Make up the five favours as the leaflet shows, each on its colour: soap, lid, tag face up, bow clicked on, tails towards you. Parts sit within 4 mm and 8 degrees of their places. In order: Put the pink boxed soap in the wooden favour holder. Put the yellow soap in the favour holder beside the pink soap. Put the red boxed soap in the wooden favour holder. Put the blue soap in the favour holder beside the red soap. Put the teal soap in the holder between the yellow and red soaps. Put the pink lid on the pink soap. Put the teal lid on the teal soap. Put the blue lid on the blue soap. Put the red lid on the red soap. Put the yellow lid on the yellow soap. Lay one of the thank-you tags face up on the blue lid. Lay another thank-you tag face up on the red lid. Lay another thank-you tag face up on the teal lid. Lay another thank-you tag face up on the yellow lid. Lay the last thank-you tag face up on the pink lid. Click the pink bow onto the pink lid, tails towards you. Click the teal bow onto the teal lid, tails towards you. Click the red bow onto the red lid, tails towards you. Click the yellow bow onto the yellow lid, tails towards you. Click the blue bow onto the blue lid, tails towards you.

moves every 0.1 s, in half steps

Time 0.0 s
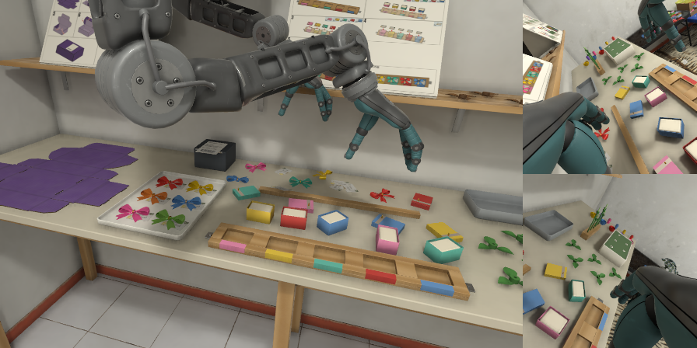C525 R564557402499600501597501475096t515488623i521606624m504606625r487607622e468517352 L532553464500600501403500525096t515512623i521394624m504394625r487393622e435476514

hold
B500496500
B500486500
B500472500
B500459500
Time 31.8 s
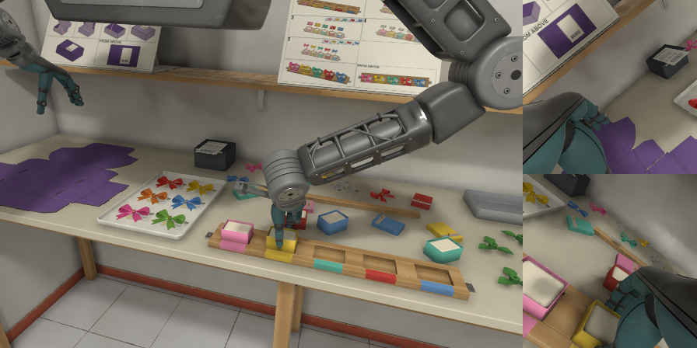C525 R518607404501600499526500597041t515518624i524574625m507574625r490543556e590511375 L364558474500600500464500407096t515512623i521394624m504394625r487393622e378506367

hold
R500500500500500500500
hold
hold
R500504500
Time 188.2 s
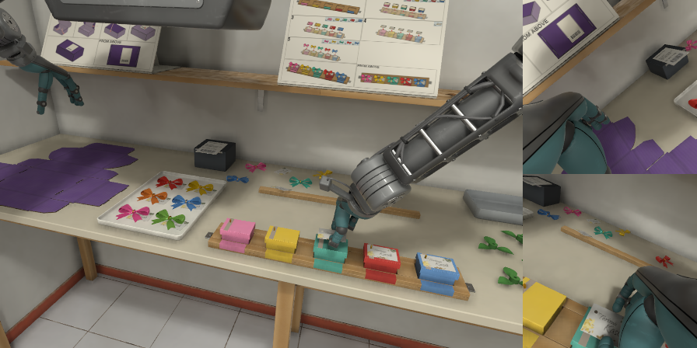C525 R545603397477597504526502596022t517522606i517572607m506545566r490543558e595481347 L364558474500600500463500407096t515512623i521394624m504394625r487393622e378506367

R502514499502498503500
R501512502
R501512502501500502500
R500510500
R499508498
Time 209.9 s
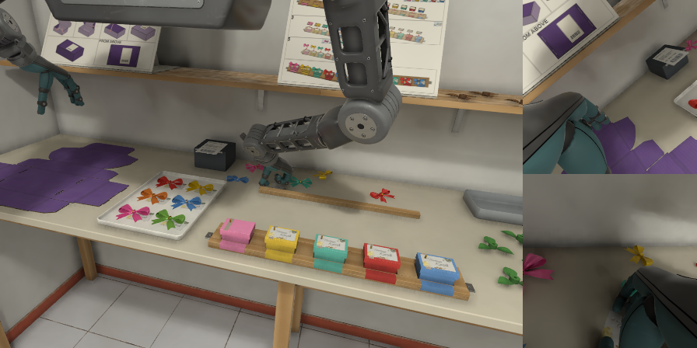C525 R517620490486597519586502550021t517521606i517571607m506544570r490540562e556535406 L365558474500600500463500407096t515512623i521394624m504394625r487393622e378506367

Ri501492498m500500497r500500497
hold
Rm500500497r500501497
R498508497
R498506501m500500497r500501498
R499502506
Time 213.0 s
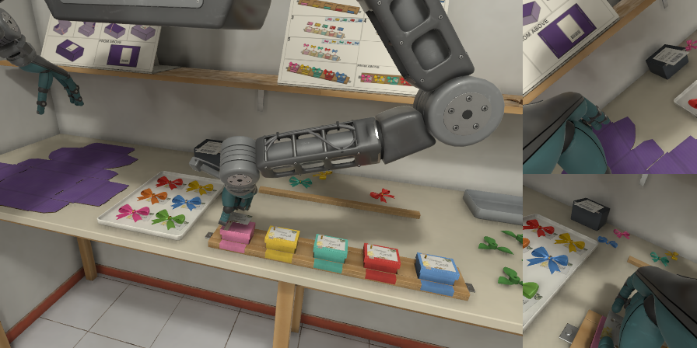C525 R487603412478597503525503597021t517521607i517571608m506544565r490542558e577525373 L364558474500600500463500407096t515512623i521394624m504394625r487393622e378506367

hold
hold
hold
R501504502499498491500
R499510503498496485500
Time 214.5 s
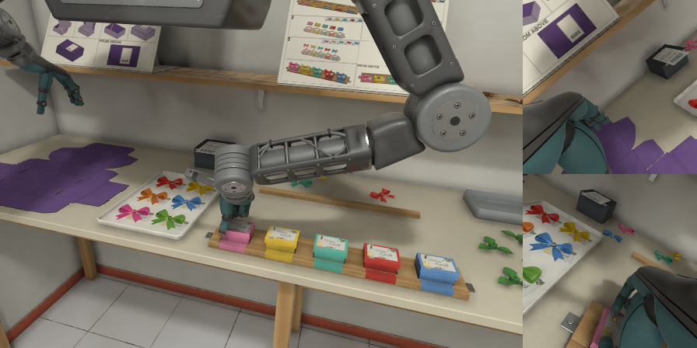C525 R487608412485599501523502597022t517521607i517571607m506544566r490542558e574527374 L364558474500600500464500407096t515512623i521394624m504394625r487393622e378506367

Rt500499500i500501500m500500499r500500499
Rt499496500i500503501m500500499r500500499
Rt498495501i500506501
Rt498494501i499508500m500499504r500499504
Rt498495501i498508500m500500506r500499505
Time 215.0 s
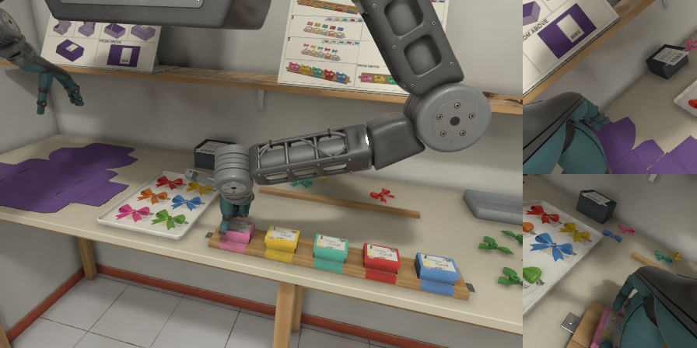C525 R487608412485599501523502597028t516517607i517577608m506544567r490542559e574527374 L364558474500600500463500407096t515512623i521394624m504394625r487393622e378506367

Rt499495501i498506500m500500506r500499506
R502504499i499501500m500500505r500499505
Rt500497500i500498500m500500504
R502502499
R502490499e503498505
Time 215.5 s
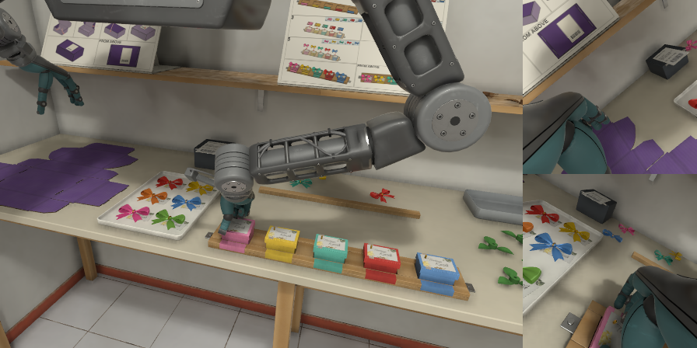C525 R487607412485599501523503597033t516513608i516578608m506544574r490540565e574527374 L364558474500600500463500407096t515512623i521394624m504394625r487393622e378506367

R500474500e508494505
R500456500t500502499e512490500
R499448498t500503499
R499450498
R500460500r500500501
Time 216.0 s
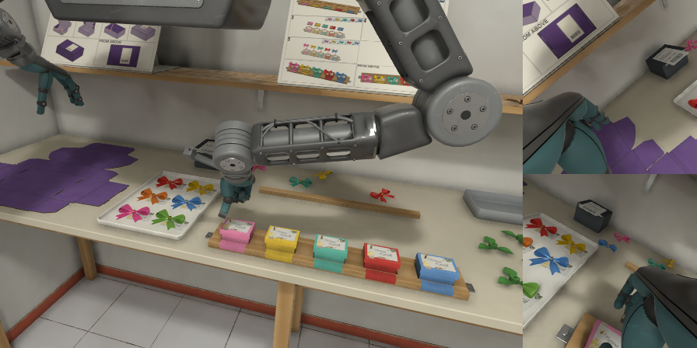C525 R487597412485599501523503597030t516516607i516578608m506544574r490540565e577525373 L364558474500600500463500407096t515512623i521394624m504394625r487393622e378506367

R500478500
R500492500
hold
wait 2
Rt501498504i500503506m499500505
Rt504491512i502512514m499503522
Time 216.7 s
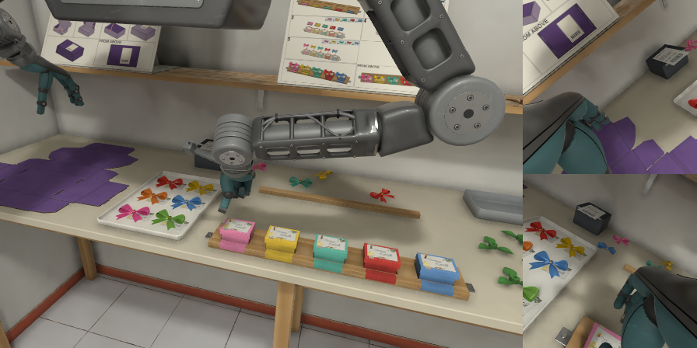C525 R487594412485599501523503597032t516515609i516580611m506544577r490540566e577525373 L364558474500600500463500407096t515512623i521394624m504394625r487393622e378506367

Rt500482516i503521516m498524542
Rt498476512i505522510m500548544
Rt499482505i506515503m500558529
Rt500489500i505506500m502538510
Rt499496499m501521501
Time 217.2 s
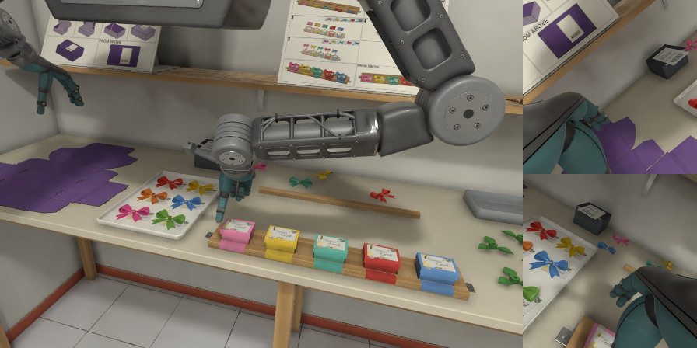C525 R487594412485599501523503597096t517489623i523606624m506601626r490540566e577525373 L364558474500600500463500407096t515512623i521394624m504394625r487393622e378506367

hold
Rt499499500
L500502500
R500498500e502508503 L500508500e500508500
Re504516502 L500518500e500518500
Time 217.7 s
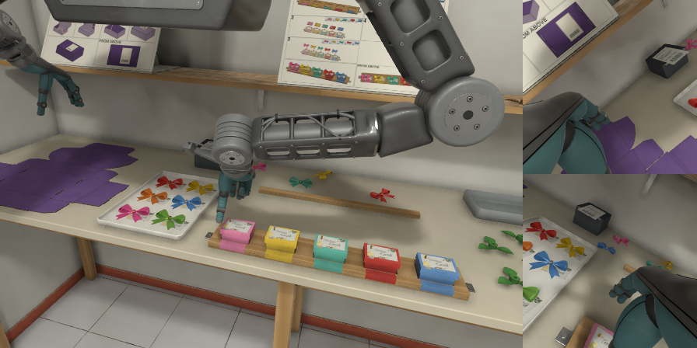C525 R487594412485599501523503597096t515488623i523605624m506606626r490540566e577525373 L364559474500600500464500407096t515512623i521394624m504394625r487393622e378507367

Re504524500 L500526500e500528500
Re505528497 L500530500e500532500
R500500500e505528497 L500532500e500532500
Re503526498 L500528500e500528500
R499502498e502522499 L500522500e500522500
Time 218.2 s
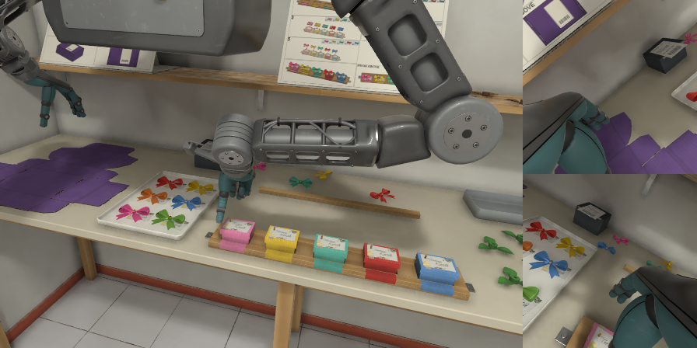C525 R487594412485599501523503597096t515488623i523605624m506606626r490540566e579532373 L364567474500600500464500407096t515512623i521394624m504394625r487393622e378515367

Re500514500 L500514500e500514500
R500500500
hold
hold
hold
R500500519501500497500t500510501i500486501m500490500
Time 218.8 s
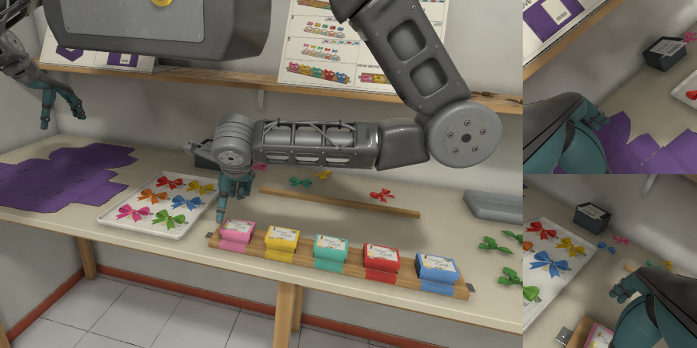C525 R487594412485599501523503597096t515488623i523605624m506606626r490540566e579533373 L364568474500600500463500407096t515512623i521394624m504394625r487393622e378516367

R502498537t500511501i500485501m500488500
R504496559500498496500t500512501i500487501m500489500
R505496575500498496500t500512500i500489500m500489500
R506498591498498494500t500512500i500489500m500488500e492510555
R506502603500498493500t500513500i500490500m500488500e490510563
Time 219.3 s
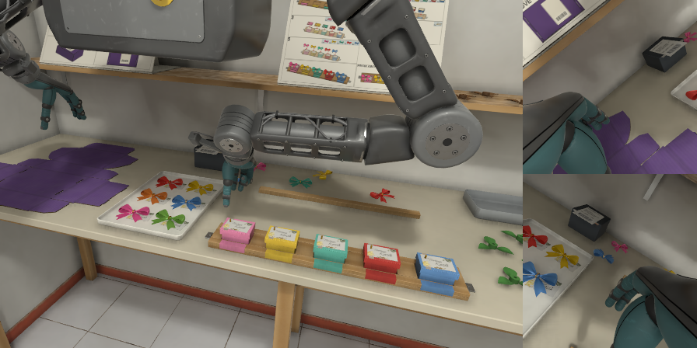C525 R488593425488599500522502598070t515504625i523586626m506591626r490540566e577536381 L364568474500600500463500407096t515512623i521394624m504394625r487393622e378516367

R507506609500496493500t500512500i500489500m500488500e489508564
R507512609500496493500t500511500i500495500m500488500e485508562
R507518609500498493500t500509500i500494500m500495500e482506561
R506522607500498493500t500502500i500496500m500494500e479506561
R508526602501498494500t500503500e479504556
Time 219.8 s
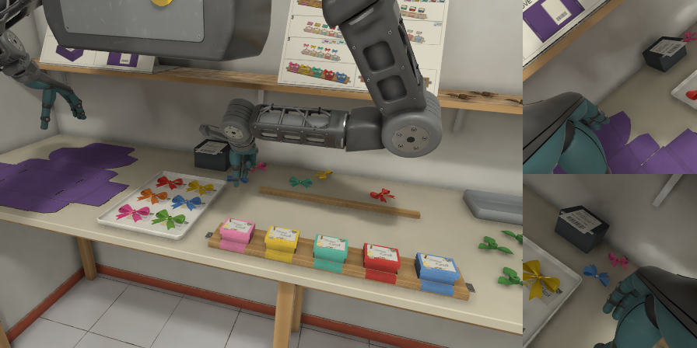C525 R490597454495600500519501598039t515520624i523574626m506575626r490540566e573538398 L364568474500600500464500407096t515512623i521394624m504394625r487393622e378516367

R507528593501498494500i500497499m500496499r500500499e477502550
R505526579500498496500t500502500i501500500m501499500e477502543
R505522563500498496500e481502533
R505518544i500501500e486500523
R502510529r500500501e491500515
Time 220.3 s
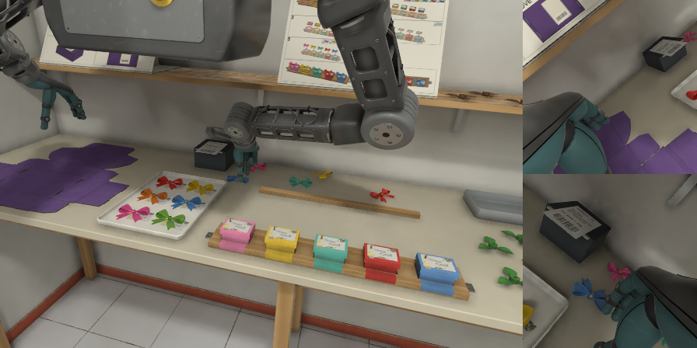C525 R492604477500600499517501599035t515522625i524572626m507572626r490540565e567538409 L364568474500600500464500407096t515512623i521394624m504394625r487393622e378516367

R501506513e495500508
hold
hold
hold
Re494508487
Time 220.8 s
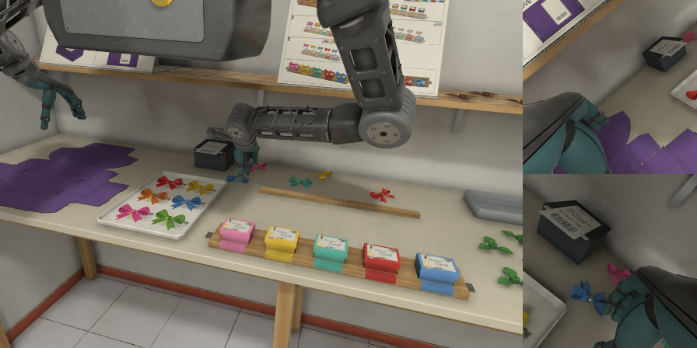C525 R492605478500600500517500599035t515522625i523572625m507572626r490540566e567538410 L364568474500600500463500407096t515512623i521394624m504394625r487393622e378516367

Re483522466
Re473532451
Re469534447
R499500498e466532446
Re461530446
